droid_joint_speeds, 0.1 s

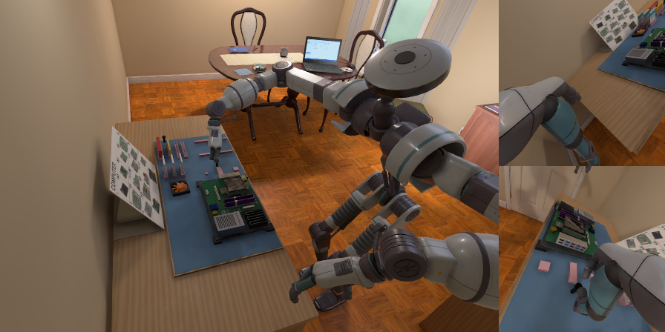R joints 101 79 -88 100 117 -54 -62, 628 -435 63, 0 0 -100, 36 93 0, 11, tips 24 36 133, 26 80 135, 8 54 93. L joints 56 100 -29 129 85 -49 18, 557 415 237, -1 1 -100, -94 34 1, 119, tips 22 14 152, 30 -130 154, 6 -130 154. Torso joints 429. Base. Camera 918 674 949, -31 -72 -63, -94 33 9

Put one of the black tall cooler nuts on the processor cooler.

[0.06, -0.01, -0.13, -0.02, 0.03, 0.06, -0.04, 0.91, 0.000, 0.000, 0.000, 0.000, 0.000, 0.000, 0.000, 0.000, 0.000, 0.00, 0.01, 0.00, 0.00, 0.00, 0.01, 0.00, 0.00, 0.000, 0.000, 0.000, 0.000, 0.000, 0.000, 0.000, 0.000, 0.000, 0.000, 0.000, 0.000, 0.00]
